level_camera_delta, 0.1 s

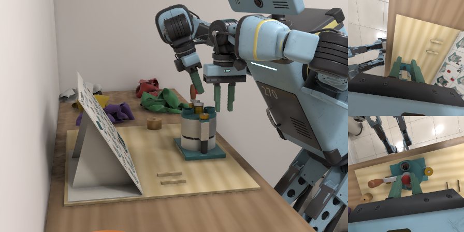R 78 320 1584, 33 94 7, 19 0 -98, 23. L 137 332 1377, 0 100 0, -99 0 -17, 25. Base. Camera 536, 0 25 97, 100 1 0

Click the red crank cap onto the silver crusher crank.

R500510500500500499477 L499500499500500500500 B500500500
